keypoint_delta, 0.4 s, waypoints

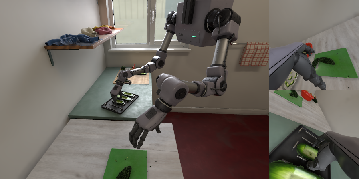R -158 644 995, 0 100 0, -56 0 -83, 34, tips 15 13 124, 23 80 126, 5 44 72, -11 40 65, -27 38 58. L 34 435 414, 0 100 0, 93 0 37, 96, tips 15 12 123, 26 -105 124, 5 -106 125, -16 -106 122, -40 -102 103. Base. Camera 674, -1 47 88, 100 3 0

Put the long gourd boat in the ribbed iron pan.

R501469504499500497503500505t500500500i501501500m500500501r500500501l500500501 L500500500 B500500500
